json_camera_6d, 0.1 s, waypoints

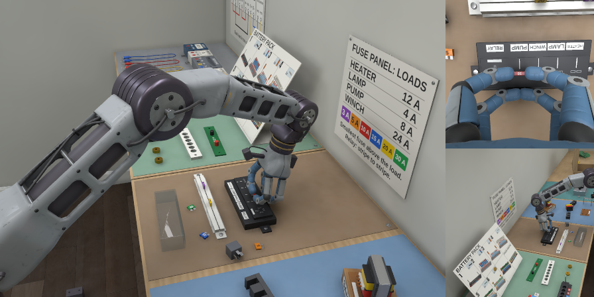R 94 128 1038, -29 85 44, -26 -51 82, 13, tips 19 -15 129, 18 15 129, -18 6 130, -18 -6 130. Base. Camera 681, -1 -85 -52
{"arm": {"position": [0.094, 0.128, 1.038], "rotation": [-0.921, -0.123, -0.369, -0.261, -0.509, 0.820], "gripper": 0.013, "thumb": [0.019, -0.015, 0.129], "index": [0.018, 0.015, 0.129], "middle": [-0.018, 0.006, 0.130], "ring": [-0.018, -0.006, 0.130]}, "base": [0.000, 0.000, 0.000]}

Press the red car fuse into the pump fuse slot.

{"arm": {"position": [0.093, 0.137, 1.043], "rotation": [-0.925, -0.115, -0.362, -0.259, -0.507, 0.822], "gripper": 0.000, "thumb": [0.019, -0.006, 0.125], "index": [0.018, 0.002, 0.124], "middle": [-0.018, -0.005, 0.123], "ring": [-0.018, 0.005, 0.123]}, "base": [0.001, 0.000, -0.001]}
